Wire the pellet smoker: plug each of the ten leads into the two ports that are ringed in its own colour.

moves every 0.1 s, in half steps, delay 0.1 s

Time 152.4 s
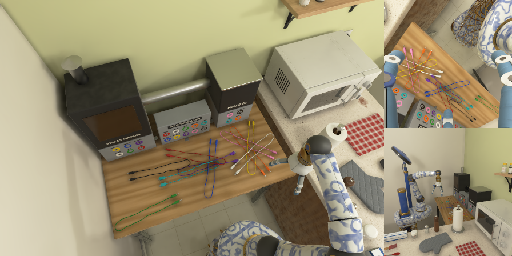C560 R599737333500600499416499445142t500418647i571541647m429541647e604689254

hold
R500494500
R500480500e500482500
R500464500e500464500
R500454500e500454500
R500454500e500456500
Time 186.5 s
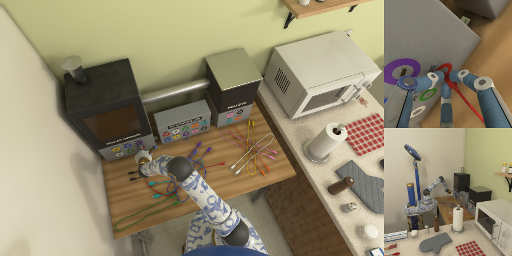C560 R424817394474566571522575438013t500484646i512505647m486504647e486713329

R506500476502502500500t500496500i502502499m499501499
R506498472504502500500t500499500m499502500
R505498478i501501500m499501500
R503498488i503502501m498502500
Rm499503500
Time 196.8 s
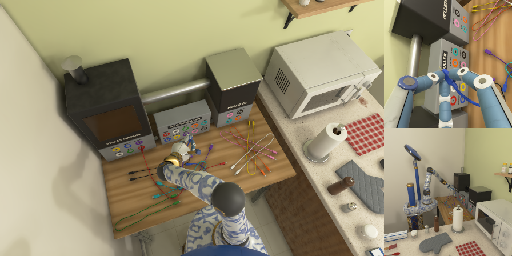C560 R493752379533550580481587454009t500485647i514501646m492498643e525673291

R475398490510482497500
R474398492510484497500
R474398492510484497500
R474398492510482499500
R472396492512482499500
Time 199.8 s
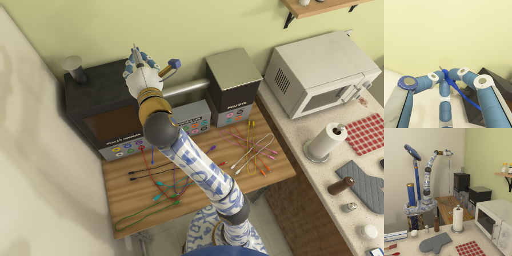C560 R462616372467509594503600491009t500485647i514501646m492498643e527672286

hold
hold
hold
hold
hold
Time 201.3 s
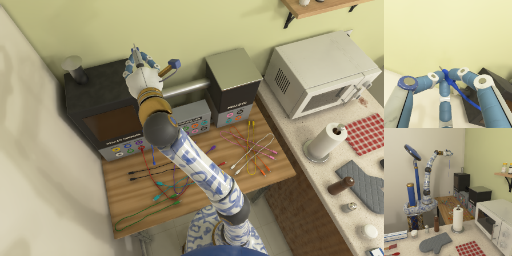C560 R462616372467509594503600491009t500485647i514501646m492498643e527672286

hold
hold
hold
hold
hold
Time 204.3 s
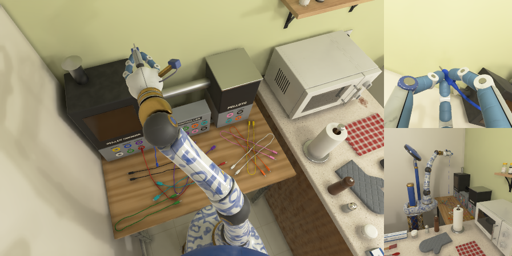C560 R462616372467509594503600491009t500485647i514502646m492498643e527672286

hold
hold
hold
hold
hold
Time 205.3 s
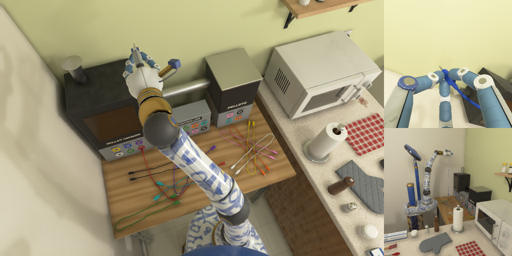C560 R462616372467509594503600491009t500485647i514502646m492498643e527672286

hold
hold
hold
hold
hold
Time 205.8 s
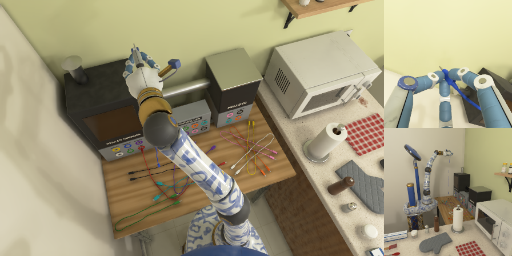C560 R462616372467509594503600491009t500485647i514502646m492498643e527672286

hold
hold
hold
R496502496500498500500
R489506491500496500500
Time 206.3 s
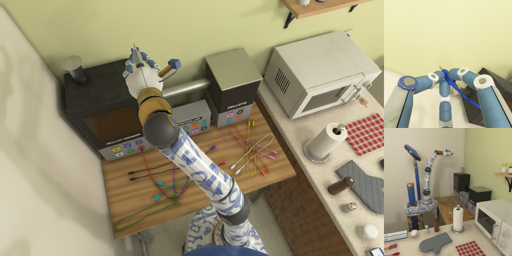C560 R462616372467509594503600491009t500485647i514502646m492498643e527672286

R483510487502494500500
R477514482502492500500
R471516478502490502500
R466518474502488502500
R458524471502486500500
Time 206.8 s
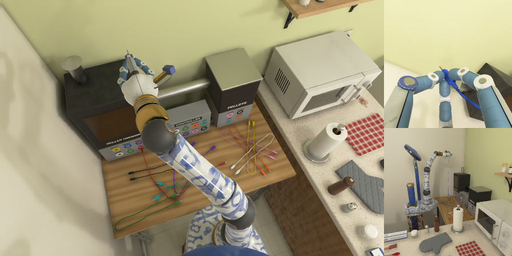C560 R457619368462508592503600493009t500485647i514502646m492498643e530672283

R452526467502484500500
R446530462500484500500
R441532456500484500500
R433536452498482500500
R429540449498482500500
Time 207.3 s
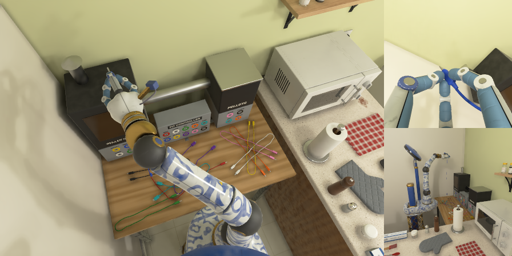C560 R443626359450506586503600495009t500485647i514502646m492498643e534671279

R421546445496482498500
R416548442492482495500
R412556438490484493500
R412566436491484491500
R424584441489486489500
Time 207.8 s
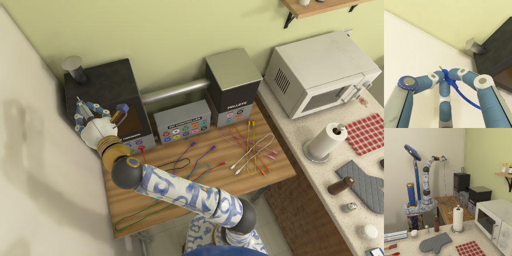C560 R421639344437512577507599491009t500485647i514502646m492498643e529672281

R447600454487488487500
R493608482485490487500
R540608509485492485500
R576594533483494483500
R591582548483496483500
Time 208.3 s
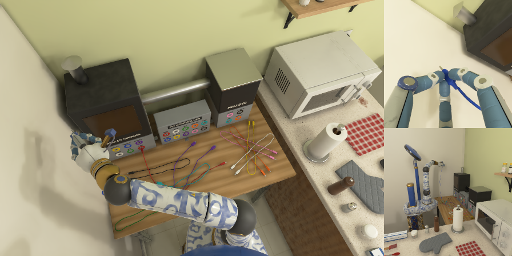C560 R413665335432527568519596481009t500485647i514502646m492498643e532671278

R593576552483498483500
R595578552481500481500
R591582550481500481500
R585588548481502481500
R581594545481504481500e530502506
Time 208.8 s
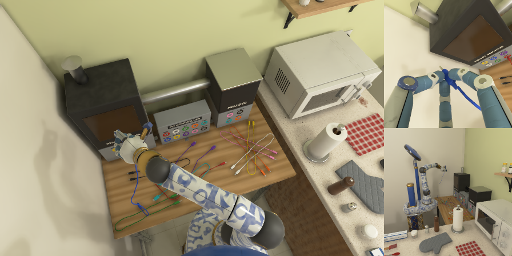C560 R438688348436547561534588467009t500485647i514502646m492498643e548672272

R577598543483506481500e521502509
R572604539483508481500
R564608536483508483500
R558612534483510483500
R554616532485510485500e491498519
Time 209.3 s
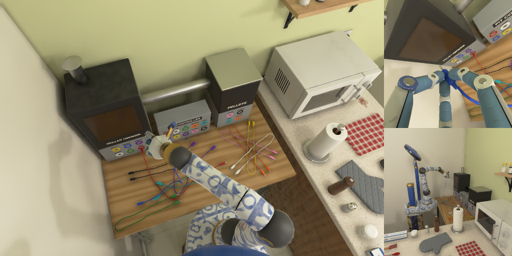C560 R458716359448565555545576452009t500485647i514502646m492498643e553673273

R546620529487510487500
R538622527489512489500
R532626526489514489500
R526628528491514491500
R518630527494512494500
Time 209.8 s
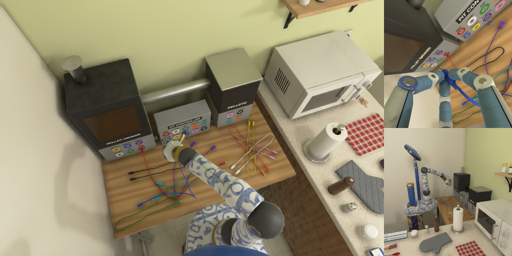C560 R470749366461577550547564439009t500485647i514502646m492498643e546671279

R510630525496514496500
R500630524498514500500
R492632528500514502500
R488632533504516502500e348550554
R483628541508516505500e335574547
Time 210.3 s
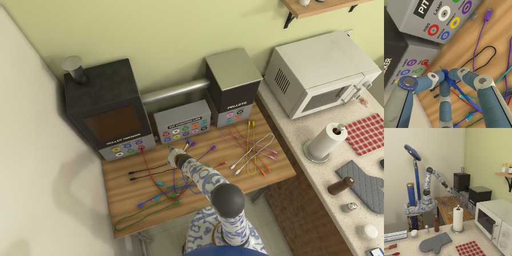C560 R472784373469580552540560431009t500485647i514502646m492498643e520675293

R476616555514514507500e343594546
R473604570518514507500
R469578580519514509500
R467556580519512509500
R474536564518510507500
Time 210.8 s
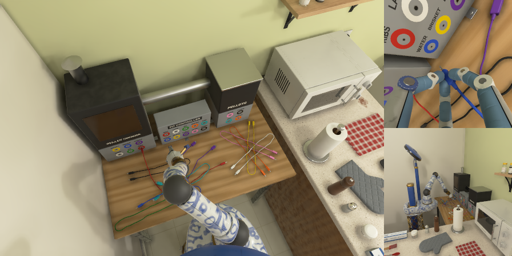C560 R467812389474572565527570434009t500485647i514502646m492498643e483699306

R481522545514506505500
R486510523
hold
hold
R498498500
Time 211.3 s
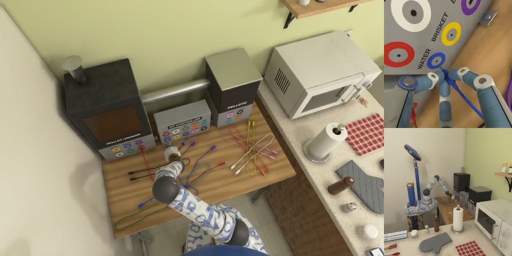C560 R463818400475565572522576439009t500485647i514502646m492498643e474711309

hold
hold
R499500512500498502500
R499500522
R497502522500498500500
R495502510
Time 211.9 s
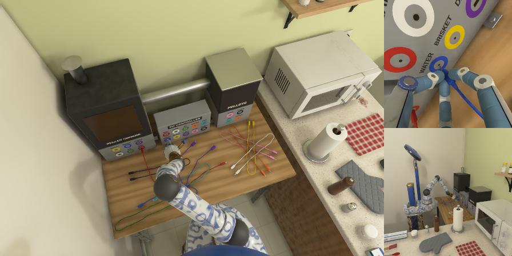C560 R463818403474564572522577440009t500485647i514502646m492498643e475711311

R496502504
R498502504
hold
R498500502
R500498504
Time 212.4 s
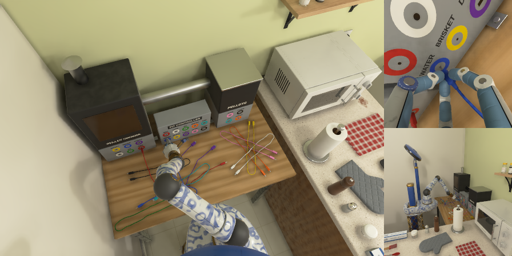C560 R462818404473564572522577440009t500485647i514502646m492498643e475712312

hold
R500498504
R498500502
hold
hold
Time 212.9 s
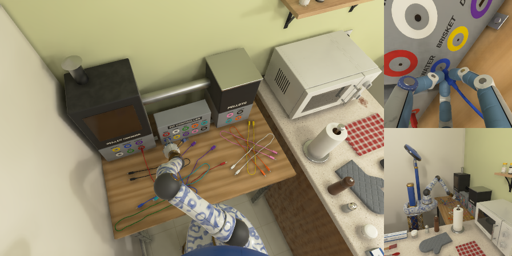C560 R462818405473564572522577440009t500485647i514502646m493498643e475712312

hold
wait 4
R498500502
hold
hold
R500500504
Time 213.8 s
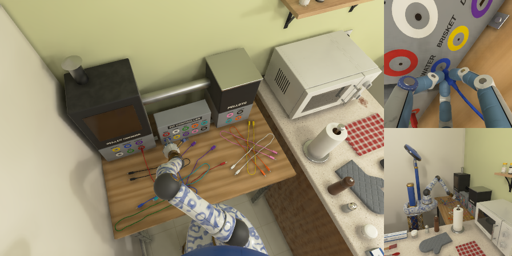C560 R461818405473564572522577440009t500485647i514502646m493498643e475712312

hold
hold
R499500508500496502500
R499500512500494502500
R495500512500502500500
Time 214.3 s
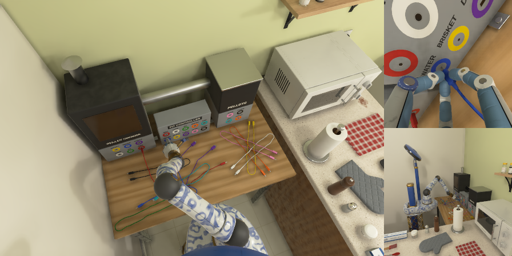C560 R461818405472564571523577440009t500485647i515502646m493498643e475712313

R493500508502510496500
R493500508502506498500
R497500508500498500500e511496515
R501500508500496502500e515492519
Re507498510
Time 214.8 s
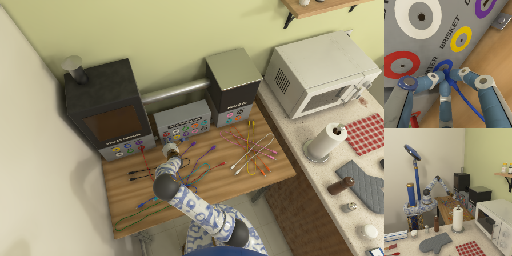C560 R461818406474564572522577440009t500485647i515503646m493499643e475713313

Ri480494489
hold
Ri485495492m516495490
R500500504i494498498m506499497
R502500502t500499500i500500501m499500500
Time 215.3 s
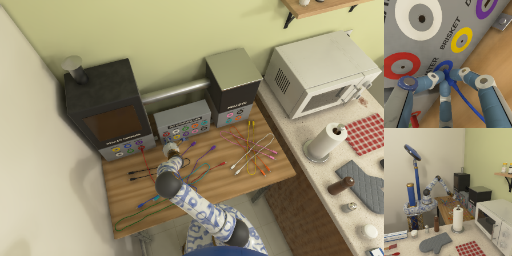C560 R461818406473564572522577440009t500485647i515503646m493499643e476712314

Rt500498500i501501500m499501500
R502502500t500497500i501501500m499501500
R505500490t500497500i502501499m499502500
R509498481500502500500i502502500m498502500
R512494477500504500500m498502500
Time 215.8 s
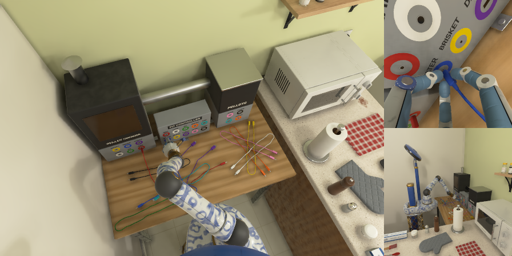C560 R461818406473564572522577440014t500482647i517504646m490499644e476712314

R507494480i501501500m499501500
R505496490i500501500m497504501
Ri499502500m496506502
Ri499503500m496506502
Ri499503500m497505502
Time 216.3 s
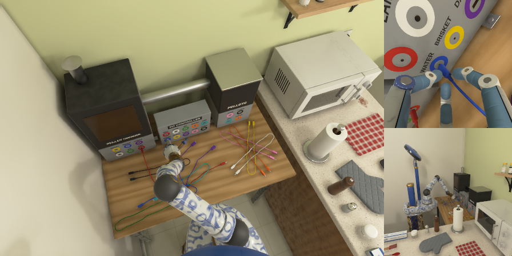C560 R463817402474564573521577440018t500481647i518506646m487504644e475710310

Rt500503500i497501500m501502501
Rt500505500i496499500m503500501
R500498500t500505500i496498500
R500496502t500505500i496498500m504498500
Rt500505500i496498500m504498500
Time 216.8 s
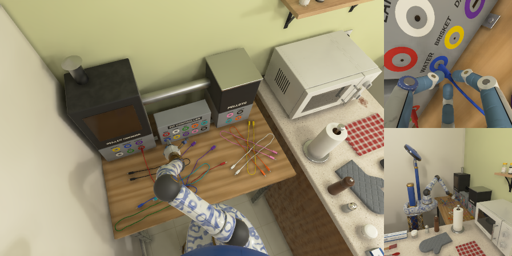C560 R463817402474564573521577440015t500485647i514508646m487508647e475710310

Rt500505500i496498500m504497500
Rt500505500i496498500m504497500
Rt500505500i496497500m505497500
R500500502t500505500i498499500m505498500
R498500506t500504497i494496496m507497496
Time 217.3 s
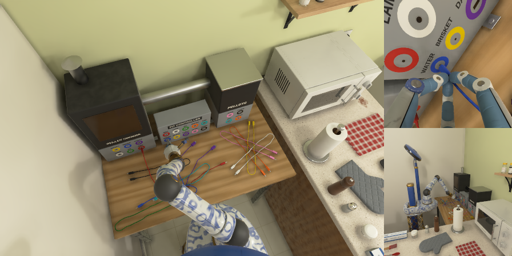C560 R463817402474564573521577440002t500493647i509505647m492504647e475710310

R497500508t500505497i494497497m506496496
R497498510t500505498
R495498512i494496498m506496497
R495498514
R493498516
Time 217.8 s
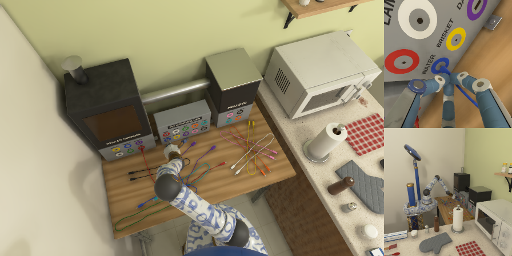C560 R463817403475564572521577439000t500495647i508507647m493506647e476710311

R493498520
R493498520
R493500520
hold
hold
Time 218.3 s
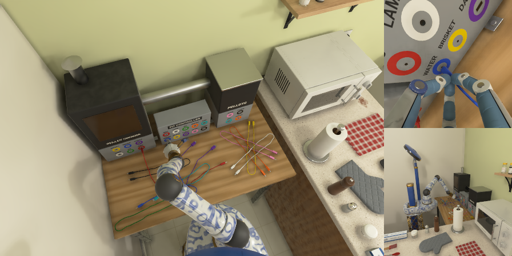C560 R463816404475565572522576439001t500496646i508509648m492507648e476710312

R493502514
hold
R495502512
R498500504t500498499i498495497m503496497
R500498496t500490500i505499499m496500499
R500498494t500486500i509502499m491504499
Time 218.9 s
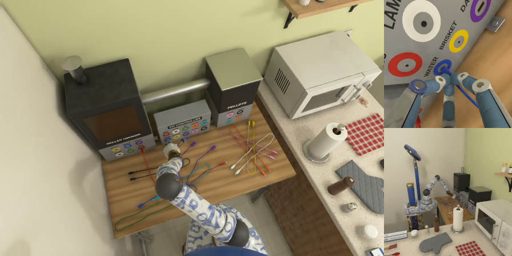C560 R462816404475565572521576439001t500495646i508507647m493506647e476710312

R502496494t500488500i509504500m490505500
R505486488t500493500
R509474483500502500500
R522466475500510500500
R532460472500520500500
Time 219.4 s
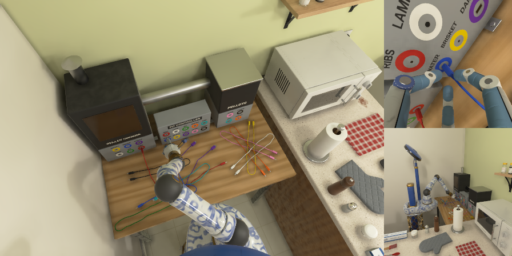C560 R463813402475564573521577440024t500480646i517510646m483510647e477707309

R540464471500528500500
R548474473500534500500
R554484477500538500500
R555490480500538498500
R555494482500538498500
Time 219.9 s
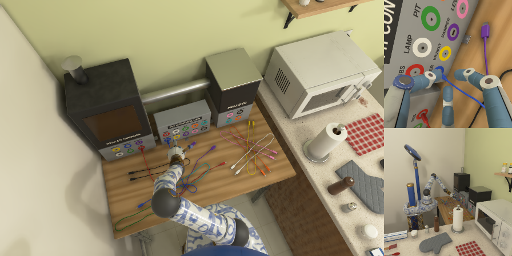C560 R475805394493564576504577436024t500480646i518510647m482510647e475703294

R557498480500540498500
R557500480500540498500
R555502480500538500500
R556506478500538500500
R558508478500538498500
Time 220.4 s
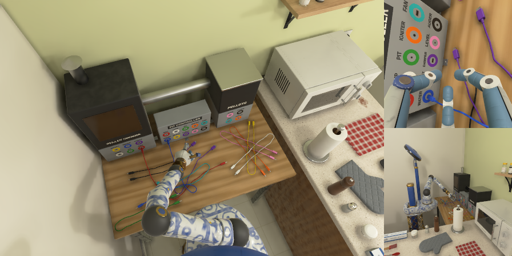C560 R491805389520565574483576438024t500480646i518510647m482510647e467711282

R556508476500538498500
R558508476500538498500
R556510476500538500500
R554512475500538500500e477560488
R552514475500538498500e478562493
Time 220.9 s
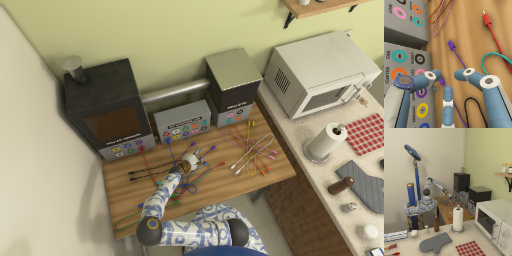C560 R506807382544564563463577448024t500480646i518510647m482510647e460724276

R550516475500538498500e482554499
R550516475500538500500e487550511
R546520477498536500500
R539524481498532500500
R535526486500528500500
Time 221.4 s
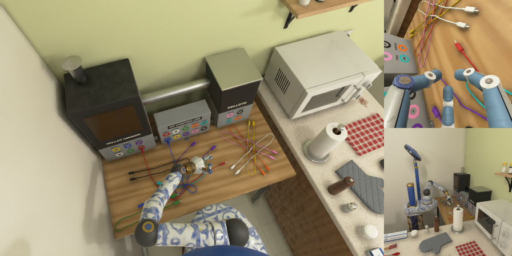C560 R520811375562564545447577463024t500480646i518510647m482510647e456738276

R528528494500518500500
R522526499498510500500
R512516501
hold
hold
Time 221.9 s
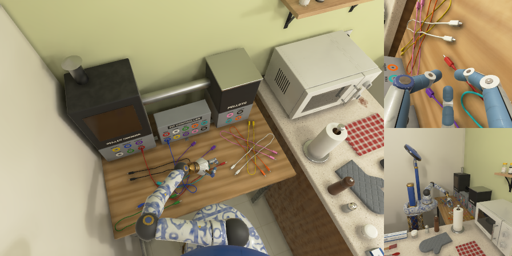C560 R527817373569564534443577471024t500480646i518510647m482510647e455744283

hold
R514502507i499500500m501499500
R527504514500502500500e502506528
R537510518500504500500
R539514521500506500500
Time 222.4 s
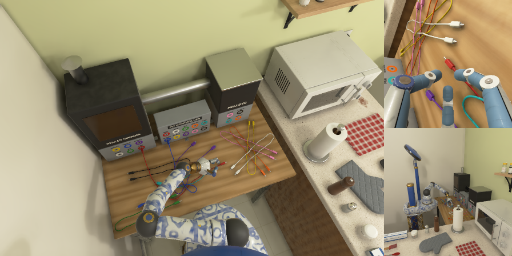C560 R530818374569564534442577471024t500480646i517510647m483510647e455744285

R537520518500506500500
R531524516502504500500
R521530509502504500500
R516532507
R510530503
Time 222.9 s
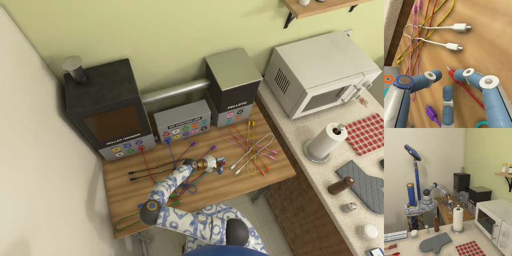C560 R538824378570564531441577475023t500480646i517510647m483509647e457748296

R504522500
R500512500m500501500
hold
Ri501505502m499505501
Ri501506502m499506502
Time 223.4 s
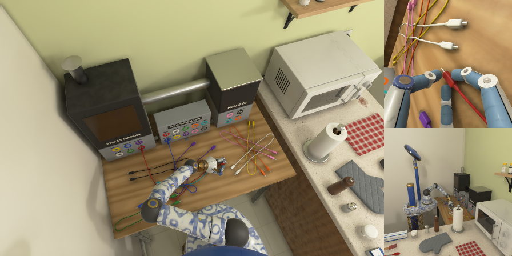C560 R539828379570564531441577475020t500480646i516505645m484505645e457750298

Rt500504500i489498500m511498500
Ri478492491m522492491
Ri480493491m520493491
Ri483498492m516498492
hold
hold
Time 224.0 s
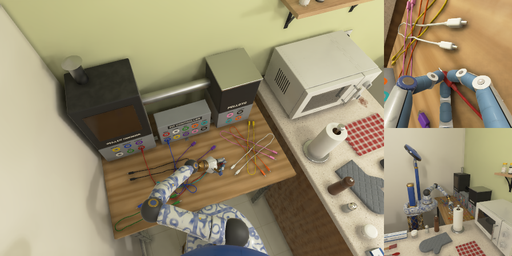C560 R539829379570564531441577475010t500484646i511501645m488501645e457751299

hold
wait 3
R498484500
R496466502500498500500e501482492
R488452505500490500500e497464478
R477444509500478500500e502446474
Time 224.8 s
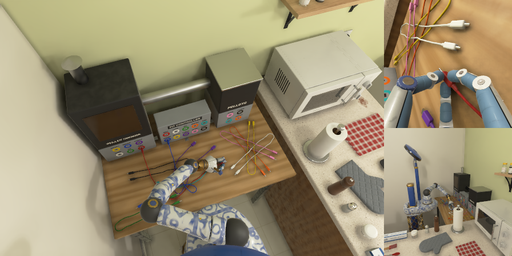C560 R539825379570564531441577475010t500484646i511501645m488502646e457748298

R465446512500468500500e504432466
R455452515500464500500
R447460515500462498500
R443466514500462498500
R439472514500460500500
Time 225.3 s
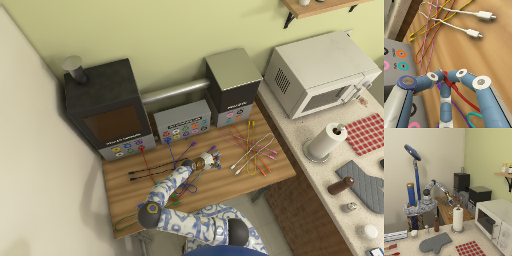C560 R529813382559564549450577459010t500484646i511501645m488502646e459732290

R439476512500460500500
R435478512502462500500
R433480512502462500500
R429480511500460500500
R429482509500460500500
